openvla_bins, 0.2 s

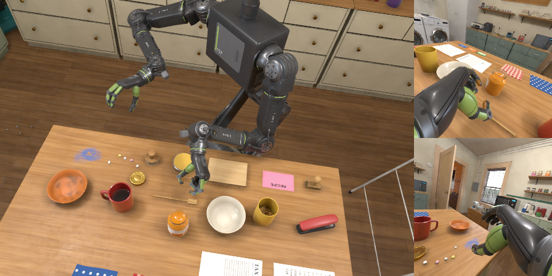R -327 -121 1236, -33 94 11, -69 -16 -70, 69, tips 15 5 124, 21 89 125, 4 89 125, -13 89 122, -27 87 110. L -76 185 1149, -57 81 14, -67 -55 50, 26, tips 16 -16 108, 17 -71 108, 6 -44 74, -10 -40 66, -21 -39 60. Camera 1126, 7 -59 -80

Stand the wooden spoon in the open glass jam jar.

128 128 128 128 128 128 182 128 128 128 128 128 128 128 128 128 128 128 128 128 128 128 117 130 142 140 159 131 39 128 124 128 128 132 128 128 128 128 128 128 128 128 128 128
